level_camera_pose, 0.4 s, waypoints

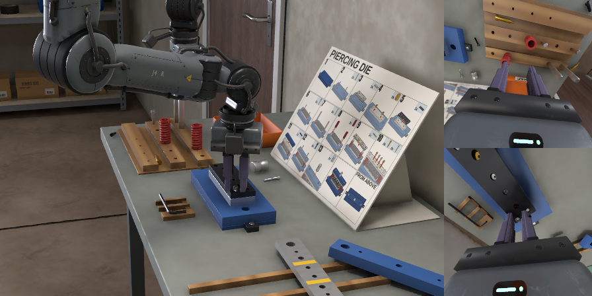R 35 534 1212, 0 100 -1, 99 0 -16, 18. L -85 450 1565, 0 100 0, -30 0 96, 40. Base. Camera 605, 0 35 94, 100 -1 0
R509633553500600499599500484018 L479613641500600500470500596040 B500500500

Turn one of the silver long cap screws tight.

R509633553500600500572500569018
